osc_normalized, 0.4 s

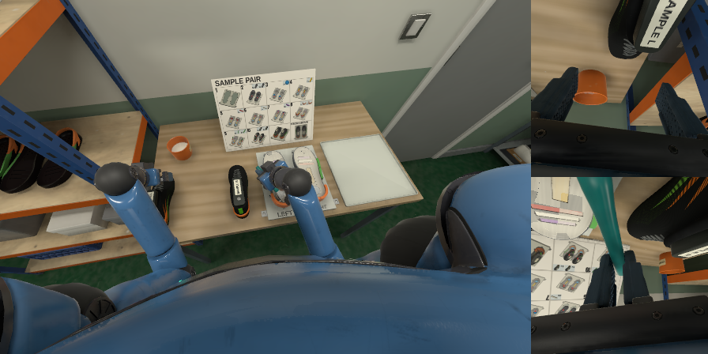R 451 -61 121, 65 32 -69, -54 83 -12, 14. L 472 309 144, 51 12 -85, -3 99 13, 94. Base. Head -10 60. Camera 95 -12 702, 49 -9 -87, -18 -98 0

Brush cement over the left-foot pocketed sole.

[0.252, 0.361, 0.311, 0.167, -0.197, -0.009, 0.99, 0.000, 0.000, 0.000, 0.000, 0.000, 0.000, -1.00, 0.000, 0.000, 0.000, 0.000, 0.000]
